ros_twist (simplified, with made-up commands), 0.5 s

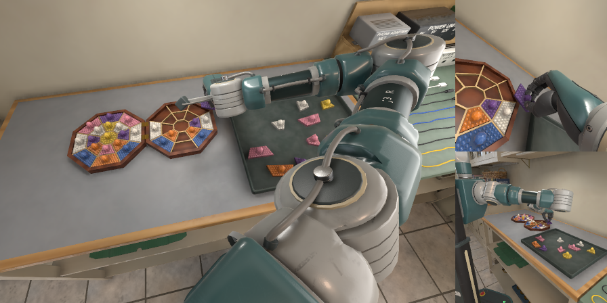R 477 -370 882, 27 -15 -95, 80 -51 31, 7, tips 15 35 124, 24 60 125, 6 55 125, -10 43 56, -22 42 51. Base. Head -46 57. Camera 100 -55 1344, 37 -39 -84, -72 -69 0

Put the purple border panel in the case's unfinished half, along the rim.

twist: {linear: {x: 0.167, y: 0.085, z: -0.013}, angular: {x: -0.24, y: 0.00, z: 0.58}}
gripper: {position: 0.000}
thumb: {thumb_x: 0.001, thumb_y: 0.002, thumb_z: 0.000}
index: {index_x: 0.000, index_y: -0.002, index_z: -0.001}
middle: {middle_x: 0.000, middle_y: -0.002, middle_z: 0.000}
ring: {ring_x: 0.000, ring_y: 0.000, ring_z: 0.000}
little: {little_x: 0.000, little_y: 0.000, little_z: 0.000}
cmd_vel: {linear: {x: 0.000, y: 0.000}, angular: {z: 0.000}}
head: {pan: 0.00, tilt: 0.00}
